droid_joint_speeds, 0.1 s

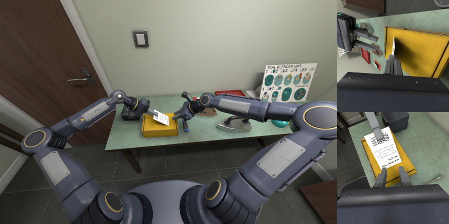R joints 42 32 59 109 -15 34 129, 484 -86 138, 28 64 -71, 92 -39 0, 30. L joints 39 64 81 92 140 -60 -141, 498 29 144, -2 -77 -64, 2 64 -77, 0. Torso joints 432. Base. Camera 52 -8 645, 68 -6 -74, -9 -100 0

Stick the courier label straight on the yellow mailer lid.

[-0.61, 0.30, -0.48, 0.00, -0.21, -0.41, 0.22, 0.72, 0.14, 0.13, -0.06, 0.07, -0.09, 0.05, -0.12, 1.00, 0.000, 0.000, 0.000, 0.00]
